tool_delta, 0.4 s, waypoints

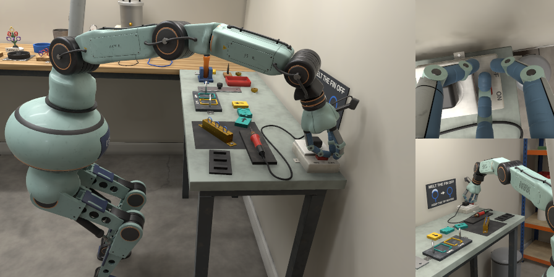R 356 410 753, 47 88 -2, -48 24 -84, 12, tips 0 -17 146, 15 8 147, -7 4 142. Base. Camera 462, 3 46 89, 100 -6 0

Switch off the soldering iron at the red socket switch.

R508495485500500500516t500500500i500500500m479512508 B500500500
